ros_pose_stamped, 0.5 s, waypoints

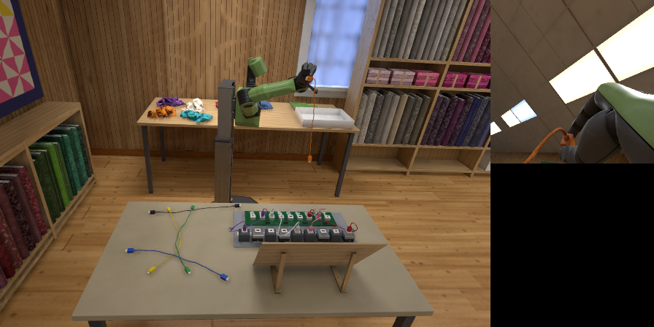R 323 -690 1539, -15 -98 -12, 19 -15 97, 5, tips 16 33 124, 15 61 125, 6 45 63, -11 43 55. Base. Camera 120 -1997 1801, -3 88 -47, 100 7 6
pose: {position: {x: 0.3234, y: -0.6903, z: 1.5392}, orientation: {x: 0.747, y: 0.023, z: -0.120, w: 0.653}}
gripper: {position: 0.0047}
thumb: {thumb_x: 0.0159, thumb_y: 0.0334, thumb_z: 0.1243}
index: {index_x: 0.0154, index_y: 0.0614, index_z: 0.1251}
middle: {middle_x: 0.0064, middle_y: 0.0449, middle_z: 0.0627}
ring: {ring_x: -0.0107, ring_y: 0.0434, ring_z: 0.0554}
base: {forward: 0.0000, left: 0.0000, turn_left: 0.000}

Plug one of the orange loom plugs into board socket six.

pose: {position: {x: 0.3224, y: -0.6899, z: 1.5401}, orientation: {x: 0.747, y: 0.022, z: -0.120, w: 0.654}}
gripper: {position: 0.0000}
thumb: {thumb_x: 0.0172, thumb_y: 0.0461, thumb_z: 0.1204}
index: {index_x: 0.0170, index_y: 0.0504, index_z: 0.1223}
middle: {middle_x: 0.0063, middle_y: 0.0444, middle_z: 0.0633}
ring: {ring_x: -0.0107, ring_y: 0.0435, ring_z: 0.0553}
